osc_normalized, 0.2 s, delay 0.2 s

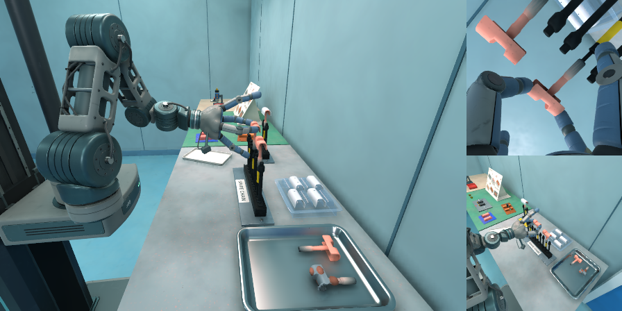R 557 70 243, 99 -5 -14, 5 100 0, 52, tips 0 -35 157, 100 0 155, 0 36 157, -97 0 156. Base. Camera 418 -592 435, 11 91 -40, 99 -12 0

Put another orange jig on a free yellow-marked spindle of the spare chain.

[0.000, 0.000, -0.033, 0.000, 0.000, 0.000, 0.53, 0.000, 0.000, 0.000, 0.000, 0.000, 0.000, 0.000, 0.000, 0.000, 0.000, 0.000, 0.000, 0.000, 0.000, 0.000]
